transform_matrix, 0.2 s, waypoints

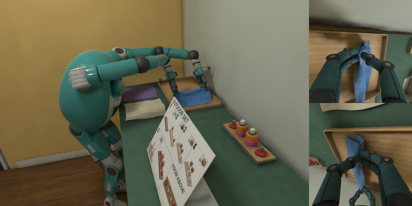R 480 186 78, 33 -25 -91, -36 85 -37, 0, tips 0 -9 144, 12 8 146, -12 8 146. L 665 262 82, 34 -27 -90, 36 -85 39, 1, tips 0 8 143, 12 -10 145, -12 -9 145. Base. Camera 735 -1154 667, -27 86 -43, 96 25 -9
right matrix: -0.871 -0.362 0.332 0.480 -0.452 0.855 -0.255 0.186 -0.191 -0.372 -0.908 0.078; gripper: 0.000; thumb: 0.000 -0.009 0.144; index: 0.012 0.008 0.146; middle: -0.012 0.008 0.146
left matrix: 0.867 0.361 0.345 0.665 0.459 -0.848 -0.266 0.262 0.196 0.388 -0.900 0.082; gripper: 0.001; thumb: 0.000 0.008 0.143; index: 0.012 -0.010 0.145; middle: -0.012 -0.009 0.145
base: 0.000 0.000 0.000

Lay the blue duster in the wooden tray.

right matrix: -0.868 -0.358 0.343 0.475 -0.456 0.849 -0.268 0.196 -0.195 -0.389 -0.900 0.075; thumb: 0.000 0.000 0.140; index: 0.012 0.002 0.143; middle: -0.012 0.001 0.142
left matrix: 0.864 0.359 0.354 0.660 0.464 -0.840 -0.282 0.272 0.196 0.408 -0.892 0.079; gripper: 0.000; thumb: 0.000 0.001 0.140; index: 0.012 -0.003 0.142; middle: -0.012 -0.003 0.143
